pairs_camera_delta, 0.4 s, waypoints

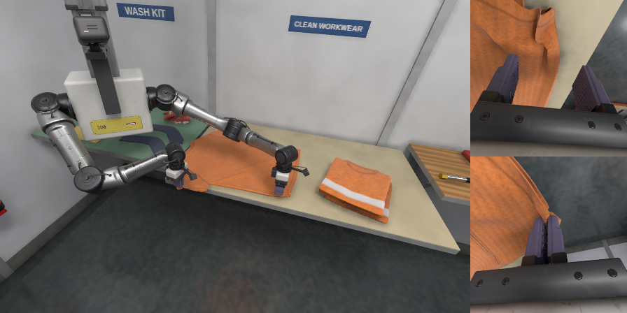R -261 127 1056, -5 82 57, -43 49 -76, 4. L 206 139 1050, -5 83 56, -25 53 -81, 70. Base. Camera 1555, 5 -82 -57

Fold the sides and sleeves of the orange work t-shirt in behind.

R: position x=+0 y=+0 z=+0 grip=+2 | L: position x=+6 y=+8 z=+0 rotation rx=+0.1 ry=-2.4 rz=-1.6 grip=-43 | base forward=+0 left=+0 turn_left=+0.0
